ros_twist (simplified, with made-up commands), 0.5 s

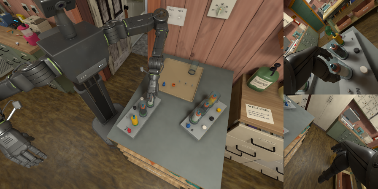R 324 -383 1173, 0 0 -100, 100 0 0, 81, tips 13 -10 103, 18 89 104, 3 90 105, -11 90 102, -24 88 86. L 416 159 1000, 0 0 -100, -53 85 0, 53, tips 13 -5 104, 20 -70 105, 5 -71 105, -8 -34 55, -18 -33 50. Base. Camera 697 -198 1651, -41 41 -81, 75 67 -4

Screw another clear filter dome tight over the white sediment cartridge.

right_twist: {linear: {x: 0.000, y: 0.000, z: 0.000}, angular: {x: 0.00, y: 0.00, z: 0.00}}
right_gripper: {position: 0.081}
right_thumb: {thumb_x: 0.000, thumb_y: 0.000, thumb_z: 0.000}
right_index: {index_x: 0.000, index_y: 0.000, index_z: 0.000}
right_middle: {middle_x: 0.000, middle_y: 0.000, middle_z: 0.000}
right_ring: {ring_x: 0.000, ring_y: 0.000, ring_z: 0.000}
right_little: {little_x: 0.000, little_y: 0.000, little_z: 0.000}
left_twist: {linear: {x: -0.001, y: 0.000, z: -0.003}, angular: {x: 0.00, y: 0.00, z: -0.41}}
left_gripper: {position: 0.034}
left_thumb: {thumb_x: 0.008, thumb_y: -0.096, thumb_z: -0.034}
left_index: {index_x: -0.005, index_y: 0.053, index_z: -0.012}
left_middle: {middle_x: -0.001, middle_y: 0.049, middle_z: -0.016}
left_ring: {ring_x: 0.000, ring_y: 0.000, ring_z: -0.008}
left_little: {little_x: 0.002, little_y: 0.000, little_z: -0.008}
cmd_vel: {linear: {x: 0.000, y: 0.000}, angular: {z: 0.000}}
